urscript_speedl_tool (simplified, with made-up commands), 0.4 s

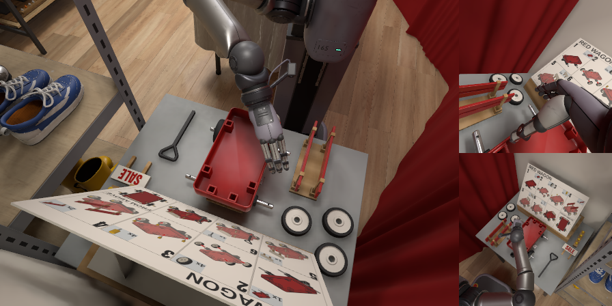R 106 503 310, 29 95 -13, 11 -17 -98, 81, tips 13 -10 103, 18 88 105, 3 89 106, -11 90 102. Base. Camera 653, 0 86 51, 100 0 0

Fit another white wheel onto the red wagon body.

speedl(in_tool([0.080, 0.085, 0.056, 0.02, -0.59, -0.38]), a=5)
rq_move(0)
set_thumb([0.000, 0.000, 0.000])
set_index([0.000, 0.000, 0.000])
set_middle([0.000, 0.000, 0.000])
set_ring([0.000, 0.000, 0.000])
set_base([0.000, 0.000, 0.000])
